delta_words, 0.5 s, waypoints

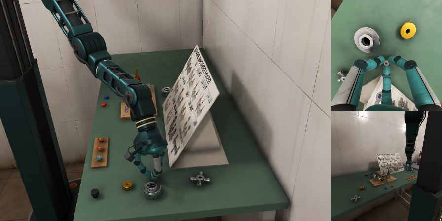R -71 666 775, 0 100 0, -42 0 91, 11, tips 0 -15 153, 11 6 153, -13 7 153. Base. Camera 1544, -2 50 87, 100 5 0

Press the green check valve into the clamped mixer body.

R up 8 away 1 ccw 1 close 11t500509495i488494493m512493493 B500500500
